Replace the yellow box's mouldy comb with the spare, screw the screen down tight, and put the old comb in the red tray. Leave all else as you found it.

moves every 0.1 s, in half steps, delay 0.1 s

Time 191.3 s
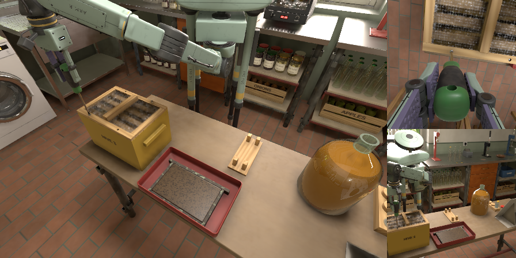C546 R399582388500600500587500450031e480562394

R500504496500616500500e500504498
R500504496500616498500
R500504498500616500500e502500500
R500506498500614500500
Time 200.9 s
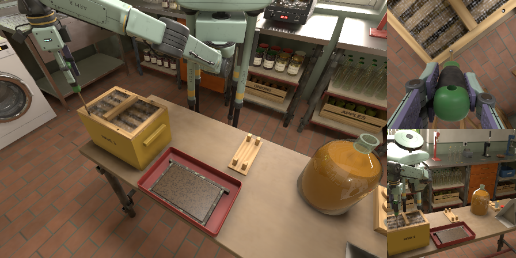C546 R399582388500600500544500410031e481558396

R498500502500388500500e498502500
R498500500500388500500
R498500500500388500500e498502500
R498500500500386500500
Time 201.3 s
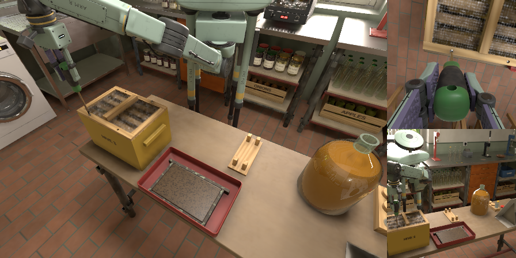C546 R399582388500600500597500474031e481558396

R498500500500388500500e498502500
R500500500500394500500
R500508500500434500500
R500512500500484500500
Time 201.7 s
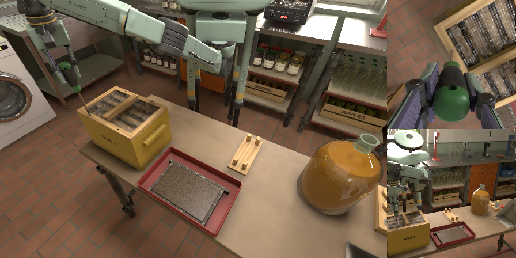C546 R399582388500600500584500555031e480558396

R500510500500544500500
R500506500500588500500
R500508498502608500500
R502506498502614500500
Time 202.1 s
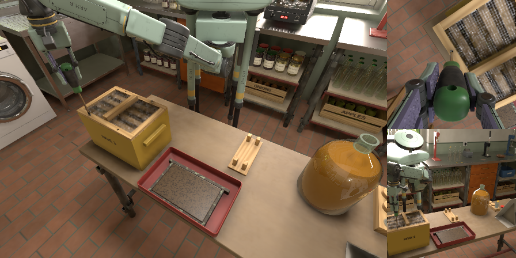C546 R399583389500600499594500534031e481559395

R502506498500610500500
R502506498500612500500
R500506498502612500500
R500506498500612500500
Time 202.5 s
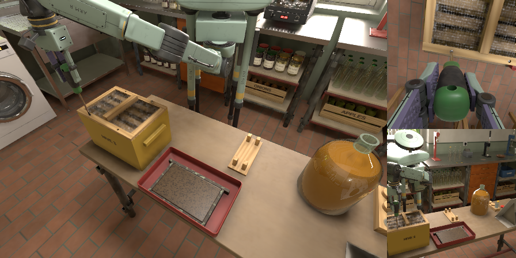C546 R399583388500600500593500462031e480562394

R500506498500610500500e500506498
R500506496500610500500
R500506496500612500500e502502498
R500506496500610500500
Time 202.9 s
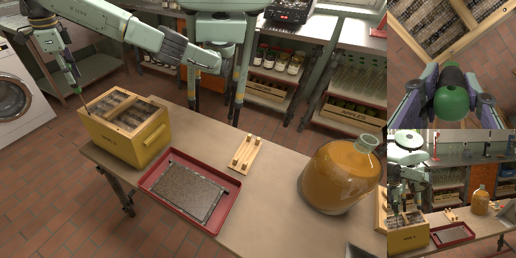C546 R399583388500600500523500403031e480563393

R500506496500614500500e502500496
R498506496500612500500
R498506498500612500500e498500500
R498506498500610500500
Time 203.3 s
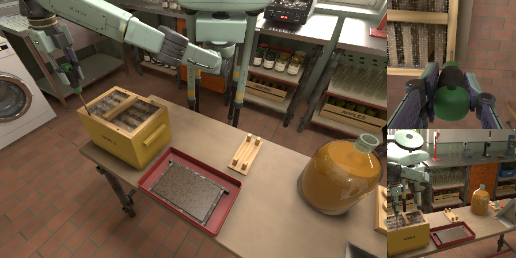C546 R399583388500600500443500418031e480563393

R498506498500614500500e500500500
R496506498500606500500
R498506498500568500500
R498506500500526500500
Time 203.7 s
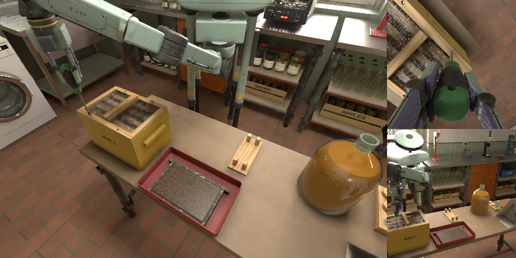C546 R399583387500600500401500484031e479563393

hold
hold
R500504500500488500500
R500500500500472500500
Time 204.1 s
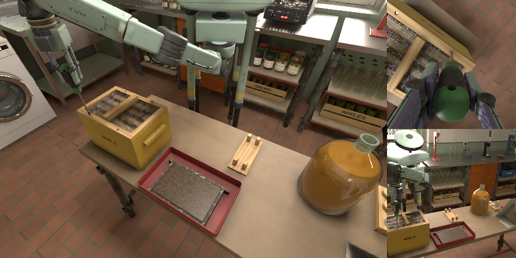C546 R399583387500600500400500494031e479563393

R500500500500478500500
R500500500
hold
hold
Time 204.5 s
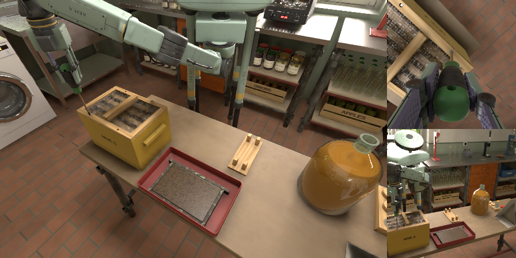C546 R399583387500600500402500480031e479563393

R500492500e501488508
R502486500500496500500e501482510
R508486503500484500500
R518490507498468500500
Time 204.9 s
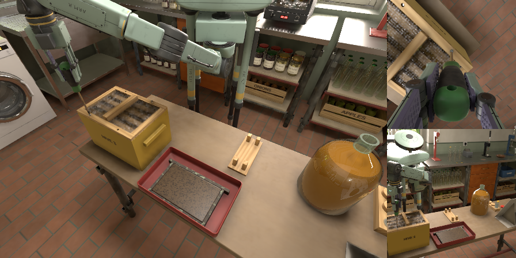C546 R399581388500600500403500478031e480561395

R535490512498444502500
R549486517500422504500
R555486520502408504500e561488476
R557488520502400504500e554498474
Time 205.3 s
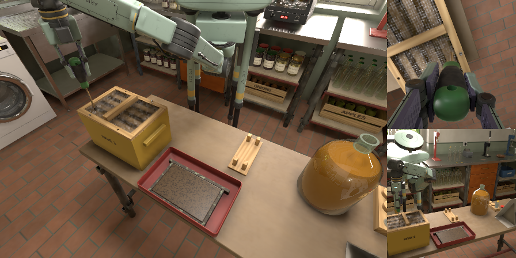C546 R408579391498600498424497435031e489557392

R557492520502396502500e553500478
R555492520504398502500e549498483
R555494520504396502500e549496485
R553498521506398500500e545498487
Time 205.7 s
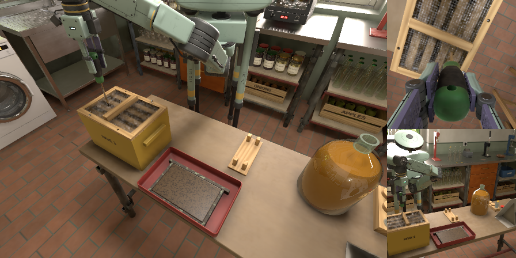C546 R420577395496600497493497400031e501557387

R551500519506398500500e544498491
R551500519504396500500e544498493
R551498519504394500500e542498493
R549498519504398498500e540498495
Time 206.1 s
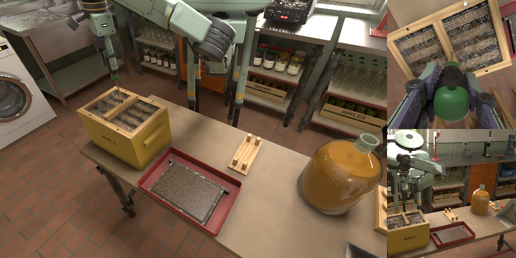C546 R432577400497600498566500425031e512556385

R549502517504398498500e540498497
R549502517504396498500e542500497
R549502517504394498500e542500497
R545504517504396498500e540498499
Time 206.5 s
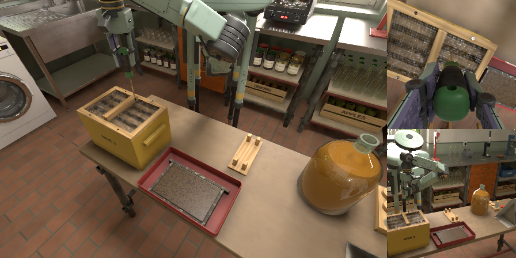C546 R441577403499600499599501483031e521555384

R541504519502402498500e536498502
R535504520502410498500e532498504
R525504514500434500500e522500503
R517502509500458500500e514500501
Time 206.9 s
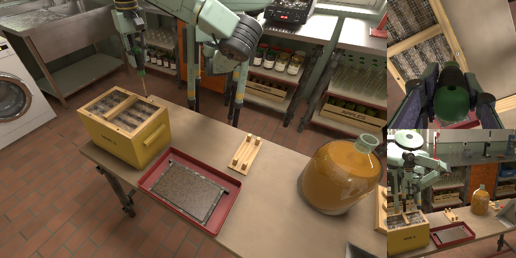C546 R451578407500600500580500560031e530555384

R508500503502478498500e506500500
hold
R498500500500500500500
hold
